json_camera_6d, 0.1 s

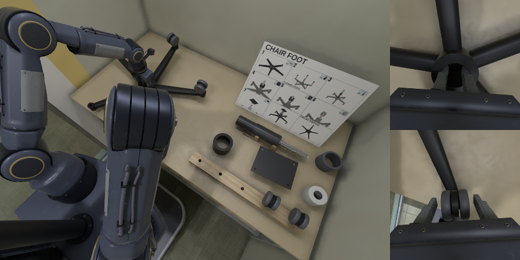R -202 13 762, 0 33 94, 99 14 -5, 74. L -242 -233 884, 0 32 95, 77 60 -20, 27. Base. Camera 743, -2 -45 -89
{"right": {"position": [-0.202, 0.013, 0.762], "rotation": [0.146, -0.935, 0.323, 0.989, 0.137, -0.051], "gripper": 0.074}, "left": {"position": [-0.242, -0.233, 0.884], "rotation": [0.633, -0.734, 0.247, 0.774, 0.599, -0.203], "gripper": 0.027}, "base": [0.000, 0.000, 0.000]}

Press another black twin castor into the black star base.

{"right": {"position": [-0.202, -0.002, 0.719], "rotation": [0.155, -0.933, 0.324, 0.988, 0.145, -0.054], "gripper": 0.074}, "left": {"position": [-0.241, -0.235, 0.878], "rotation": [0.630, -0.741, 0.233, 0.776, 0.595, -0.207], "gripper": 0.035}, "base": [0.000, 0.000, 0.000]}
